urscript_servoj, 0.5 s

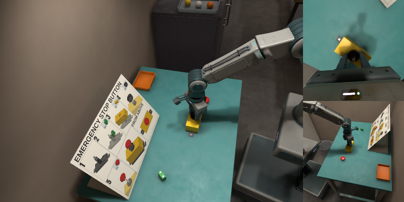R joints -34 32 -8 94 5 54 151, 538 253 69, 1 0 -100, 80 -59 1, 37. Torso joints 430. Base. Camera 349 817 893, 38 -52 -77, -87 -48 -11
servoj([-0.5849, 0.5538, -0.1347, 1.6388, 0.0842, 0.9422, 2.6293])
rq_move(170)
set_torso([0.430])
set_base([0.000, 0.000, 0.0000])

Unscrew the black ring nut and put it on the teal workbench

servoj([-0.4158, 0.5541, 0.0976, 1.6345, -0.0724, 0.9458, 1.6822])
rq_move(193)
set_base([0.000, 0.000, 0.0006])
